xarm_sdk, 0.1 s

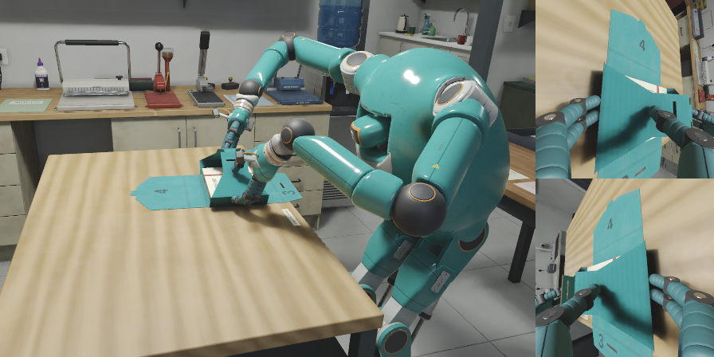R 496 -194 901, 47 60 -65, -4 -71 -70, 67, tips 0 -42 146, 12 41 146, -12 42 146. L 512 30 900, 38 -62 -68, -5 -75 65, 66, tips 0 42 145, 12 -41 147, -12 -42 146. Base. Camera 778 1070 1335, -29 -89 -36, -95 30 4
right.set_servo_cartesian([495.7, -194.0, 901.4, -132.7, -18.0, -22.0])
right.set_gripper_position(451)
right.move_thumb(0.0, -42.3, 145.8)
right.move_index(11.5, 41.2, 146.4)
right.move_middle(-11.5, 42.2, 146.4)
left.set_servo_cartesian([512.1, 29.9, 899.6, 136.3, -18.7, 12.9])
left.set_gripper_position(447)
left.move_thumb(0.0, 41.8, 145.2)
left.move_index(11.5, -41.1, 146.6)
left.move_middle(-11.5, -42.1, 146.3)
base.move(0.0, 0.0, 0.0)

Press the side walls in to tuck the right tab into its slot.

right.set_servo_cartesian([496.0, -193.2, 902.3, -134.2, -18.7, -21.5])
right.set_gripper_position(445)
right.move_index(11.5, 40.5, 146.2)
right.move_middle(-11.5, 41.1, 146.2)
left.set_servo_cartesian([511.7, 20.8, 895.7, 145.2, -21.0, 9.9])
left.set_gripper_position(442)
left.move_thumb(0.0, 41.7, 145.2)
left.move_index(11.5, -41.0, 146.7)
left.move_middle(-11.5, -40.2, 147.3)
base.move(0.0, -0.1, 0.0)
